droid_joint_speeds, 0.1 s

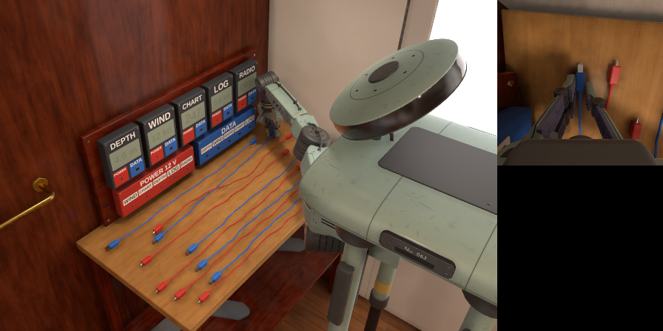R joints 57 88 -74 32 63 -90 60, 764 -527 823, 1 -24 -97, -100 -7 0, 14. Torso joints 612. Base. Camera -122 740 1832, 50 -62 -61, -78 -63 0

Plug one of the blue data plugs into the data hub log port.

[0.00, 0.00, 0.00, 0.00, 0.00, 0.00, 0.00, 1.00, 0.000, 0.000, 0.000, 0.00]
